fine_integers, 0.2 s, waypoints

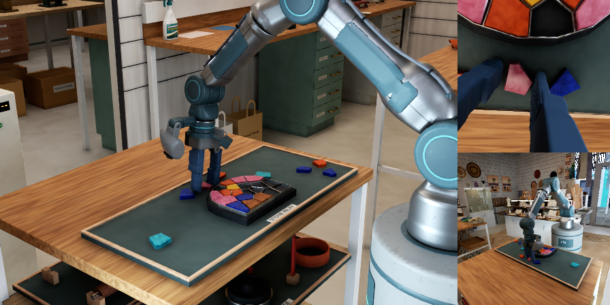R 628 -208 906, 6 11 -99, 46 88 12, 41. Base. Camera 134 1070 1516, 29 -89 -35, -95 -30 -1
62828,-20772,90594,7410,30125,1854,4082,0,0,0

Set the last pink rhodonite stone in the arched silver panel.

62838,-20786,90563,7341,30107,1923,2080,7,-3,3
